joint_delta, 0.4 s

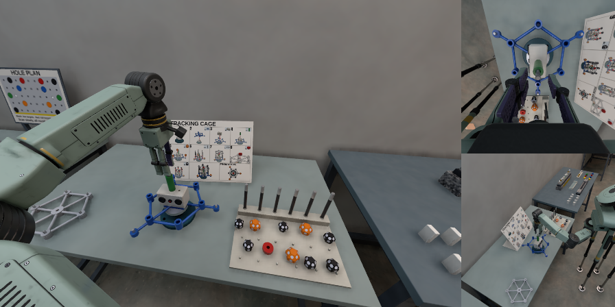R joints -58 110 74 91 68 104 74, 723 72 240, 0 0 -100, 92 -40 0, 38. Torso joints 619. Base. Camera 242 -22 581, 81 -21 -55, -25 -97 0

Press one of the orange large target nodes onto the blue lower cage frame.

R497504481590473483424500
